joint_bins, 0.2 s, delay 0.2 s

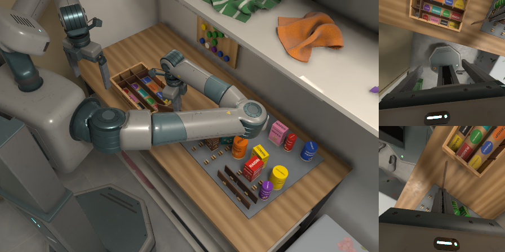R joints 79 56 -78 137 -93 99 -14, 427 -263 157, 0 -4 -100, 100 7 0, 3. L joints 110 11 -71 136 -60 90 -52, 284 11 339, 0 0 -100, 0 -100 0, 128. Torso joints 689. Base. Camera -333 -711 1177, 55 28 -79, 46 -89 0

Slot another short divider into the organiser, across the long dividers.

129 105 125 115 124 131 109 0 128 128 128 128 128 128 128 255 128 128 128 128
